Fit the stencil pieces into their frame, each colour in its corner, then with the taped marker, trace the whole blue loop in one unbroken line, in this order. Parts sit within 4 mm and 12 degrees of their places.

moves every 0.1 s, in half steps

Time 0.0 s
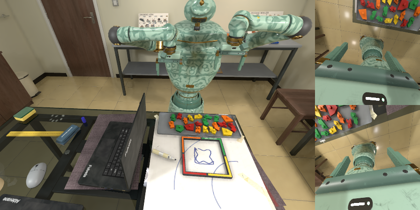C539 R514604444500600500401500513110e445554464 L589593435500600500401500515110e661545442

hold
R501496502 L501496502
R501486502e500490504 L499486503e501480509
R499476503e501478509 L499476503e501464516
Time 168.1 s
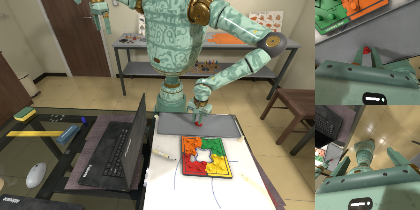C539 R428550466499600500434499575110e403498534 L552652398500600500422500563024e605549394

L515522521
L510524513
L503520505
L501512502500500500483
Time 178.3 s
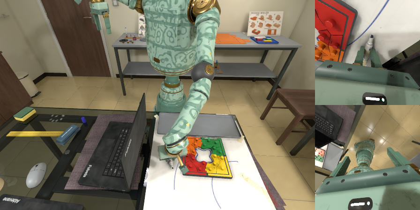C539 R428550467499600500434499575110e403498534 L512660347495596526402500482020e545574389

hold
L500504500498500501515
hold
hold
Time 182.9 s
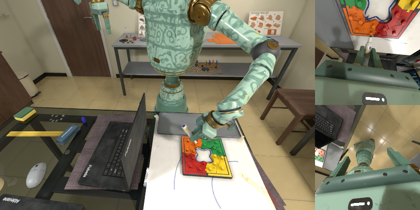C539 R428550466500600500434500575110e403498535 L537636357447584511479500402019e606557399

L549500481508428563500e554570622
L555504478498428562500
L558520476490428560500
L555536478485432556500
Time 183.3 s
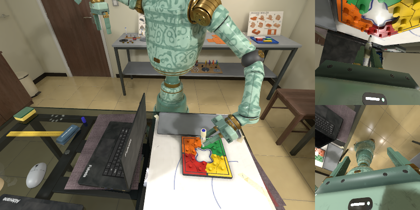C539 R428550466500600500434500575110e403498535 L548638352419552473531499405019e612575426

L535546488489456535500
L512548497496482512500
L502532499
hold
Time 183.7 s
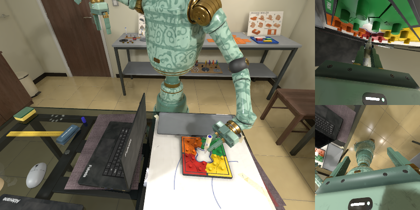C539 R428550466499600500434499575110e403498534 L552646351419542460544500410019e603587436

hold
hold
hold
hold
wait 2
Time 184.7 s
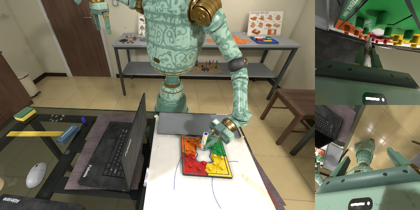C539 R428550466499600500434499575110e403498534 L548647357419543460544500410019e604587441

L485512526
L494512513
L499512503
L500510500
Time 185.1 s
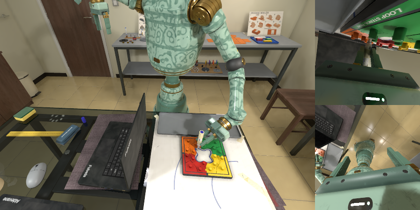C539 R428550466499600500434499575110e403498534 L546650361419543460544500410019e602589443

L500504500
hold
L501502502
hold
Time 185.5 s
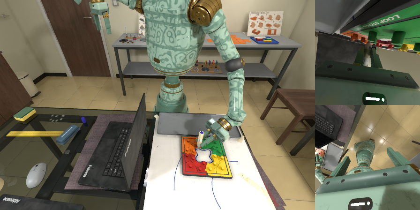C539 R428550466499600500434499575110e403498534 L546650361418542460544500410019e602589443

hold
L507502500
L513502499
L519502493
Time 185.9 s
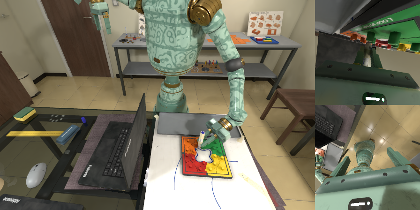C539 R428550466499600500434499575110e403498534 L548650360418542460543500410019e602589443

L522502486
L524502485
L523502488
L525502494
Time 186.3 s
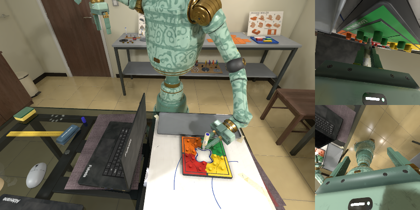C539 R428550466499600500434500575110e403498534 L552650358418542461543500410019e602589440

L524502501
L526502508
L526502508
L524502504
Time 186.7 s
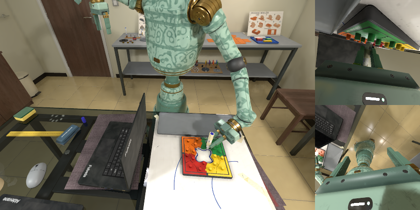C539 R428550466499600500434500575110e403498534 L557650359418542460544500410019e603588441

L522502498
L516502492
L510502486
L506502482
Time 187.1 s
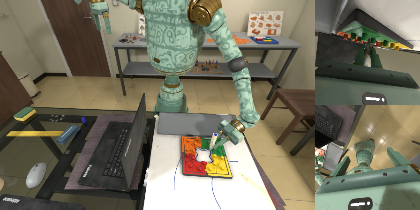C539 R428550466499600500434500575110e403498534 L560650357418542461543500410019e604587439

L502502480
L498502478500500500500
L494502478
L488502477
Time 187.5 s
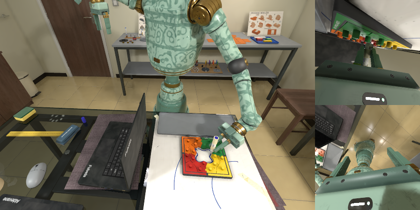C539 R428550466499600500434500575110e403498534 L560650353418542461543500410019e602587435

L484502477
L486502481
L493502485
L499500484
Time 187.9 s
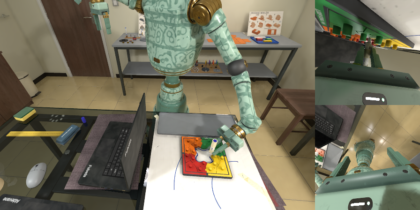C539 R428550466499600500434499575110e403498534 L557650349418542461543500410019e600588431

L506500480
L509500476
L507500477
L505500481
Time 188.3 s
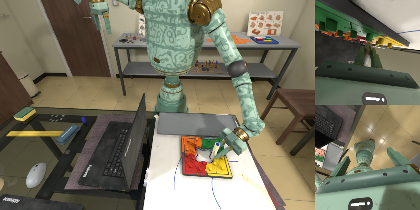C539 R428550466499600500434499575110e403498534 L559650344418542461543500410019e599587427

L500500486
L493500488
L485500488
L480500491
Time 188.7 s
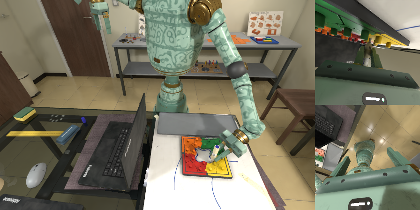C539 R428550466499600500434499575110e403498534 L557650342418542461543500410019e597587424

L482500494
L489500497
hold
hold
hold
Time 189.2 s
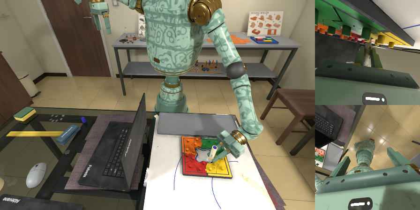C539 R428550466499600500434499575110e403498534 L555650341418542461543500410019e596588423

L492502503
L483502503
L480502510
L479502515
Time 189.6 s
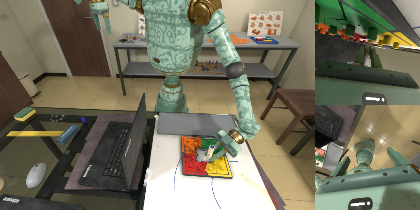C539 R428550466499600500434499575110e403498534 L552650342418542460544500410019e596588425

L479502515
L481502512
L479502504
L476502496
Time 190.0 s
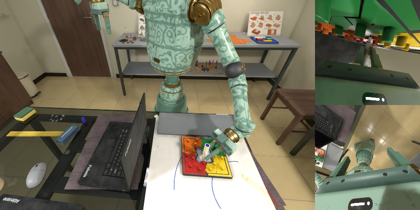C539 R428550466499600500434499575110e403498534 L547650344418542460544500410019e596589427

L476502491
L478502490
L481502495
L485502502
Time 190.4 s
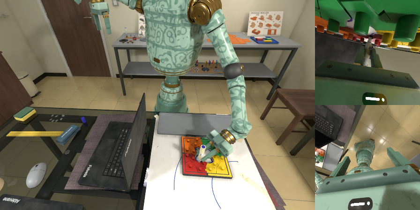C539 R428550466499600500434499575110e403498534 L543650342418542460543500410019e594590425

L487502513
L487500520
L489502521
L495502519
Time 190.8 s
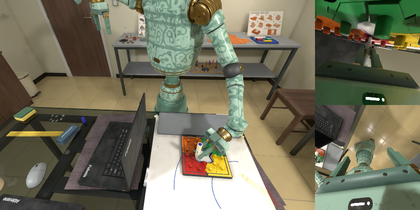C539 R428550466499600500434499575110e403498534 L541650345418542460544500410019e595591429

L501502521
L504502521
L511502521
L516502523
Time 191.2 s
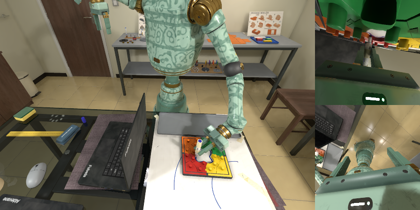C539 R428550466499600500434499575110e403498534 L542650350418542460544500410019e597591432

L515502521
L512502519
L504502521
L496502524
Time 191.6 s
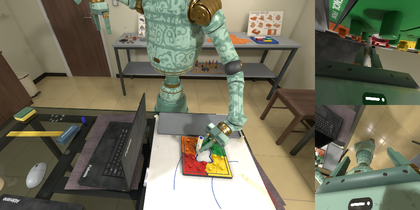C539 R428550466499600500434499575110e403498534 L544650354418542460544500410019e599590436

L494502525
L493502523
L497502521
L499502517
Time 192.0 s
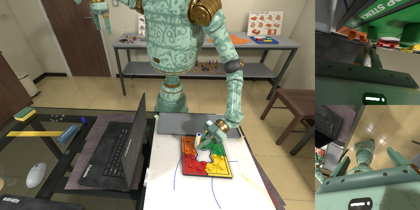C539 R428550466499600500434499575110e403498534 L542650358418542460544500410019e600590440

L501502513
L503502508
L505502504
L508502502
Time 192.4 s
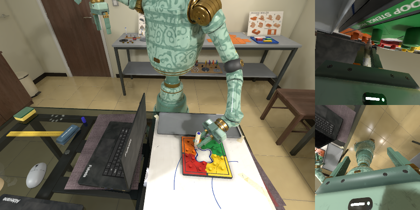C539 R428550466499600500434499575110e403498534 L543650360418542461543500410019e600590442

L512502500
L513502499
L514502503
L514502508
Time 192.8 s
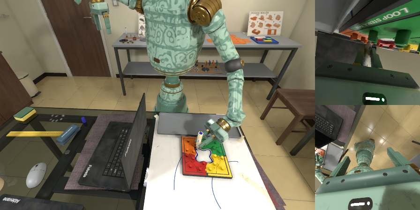C539 R428550466499600500434499575110e403498534 L545650360418542460543500410019e601590442

L515502505
L513502502
L509502499
hold
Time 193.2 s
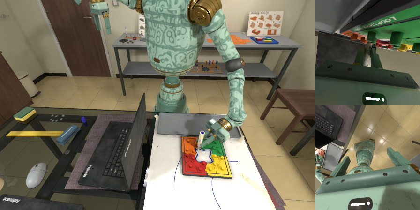C539 R428550466499600500434499575110e403498534 L547650360418542461543500410019e601589443

hold
hold
L506494499
L506482499
L503466498
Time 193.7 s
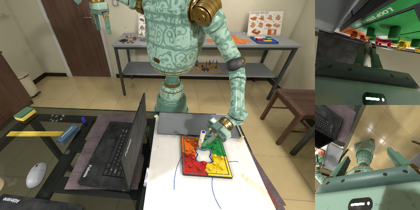C539 R428550466499600500434499575110e403498534 L547648360418542461544500410019e603588443

L497454499501504497500
L481448500506524482500
L464450503511544465500
L454468505513560452500
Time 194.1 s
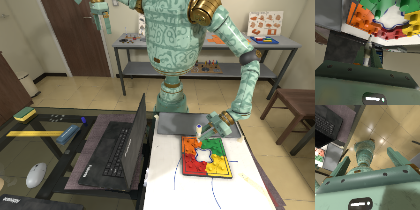C539 R429550466499600500434499575110e403498534 L542638361421558481523499403019e613576433

L450488507509568443500
L457498506500572439500
L464500503493572439500e436440370
L470500497485570441500e427478409
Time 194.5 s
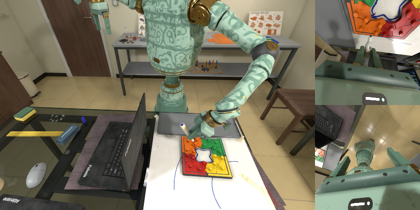C539 R428550466499600500434499575110e403498534 L533638362453587514470500404019e607558401

L473500491477568444500e423510437
L471502487469568446500e423530458
L468504482462570450500e422542473
L466512476457570456500
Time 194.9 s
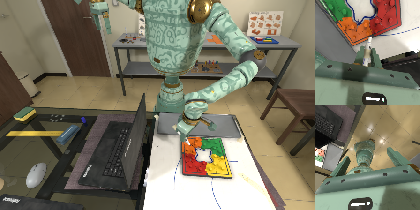C539 R428550466499600500433499575110e403498534 L527639358495600505427500431019e592563391

L465520470451570462500
L457526461446570470500
L451532455449566478500
L448550457464546487500
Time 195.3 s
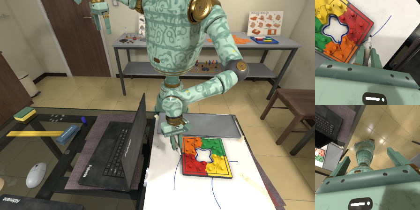C539 R428550466499600500434499575110e403498534 L518646349510594467404501473019e579573392

L450568465483522496500
L467566481494508501500
L485554495
L498536504
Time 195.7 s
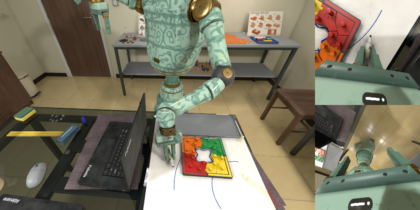C539 R428550466499600500434499575110e403498534 L512658345509592462402500479019e569580394

L500522504
L500512504
L499508503
hold
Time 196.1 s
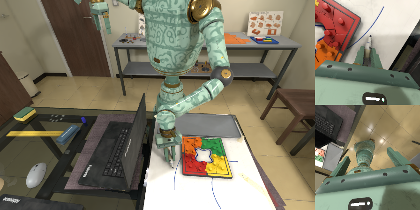C539 R428550466499600500434499575110e403498534 L512660345508592462402500479019e568581395

hold
hold
L501502502502500499512
hold
hold
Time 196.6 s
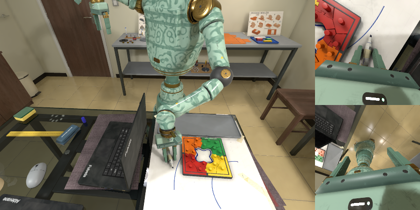C539 R428550466499600500434499575110e403498534 L513660345509592462402501479031e567581395

hold
L500498500500500500504
L501486502
L503466501500500500510
